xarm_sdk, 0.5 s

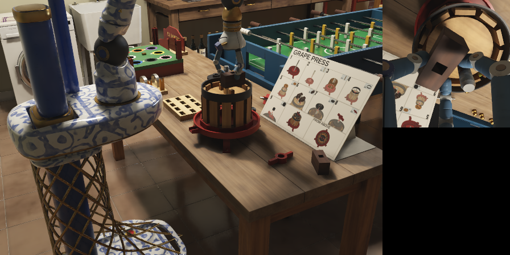R 425 -160 252, -1 0 -100, 3 100 0, 40, tips 0 -33 146, 22 13 145, -22 12 145. Base. Camera -315 -1265 707, 41 79 -45, 88 -48 -4
arm.set_servo_cartesian([424.7, -160.2, 251.6, -179.9, -0.5, 178.2])
arm.set_gripper_position(238)
arm.move_thumb(0.0, -33.3, 145.8)
arm.move_index(21.6, 12.7, 145.4)
arm.move_middle(-22.4, 11.8, 145.2)
base.move(0.0, 0.0, 0.0)

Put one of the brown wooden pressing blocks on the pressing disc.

arm.set_servo_cartesian([424.7, -154.2, 238.3, -179.4, -0.3, 178.6])
arm.set_gripper_position(152)
arm.move_thumb(0.0, -24.8, 143.6)
arm.move_index(19.3, 8.4, 144.2)
arm.move_middle(-19.8, 6.8, 144.1)
base.move(-0.1, 0.1, 0.0)
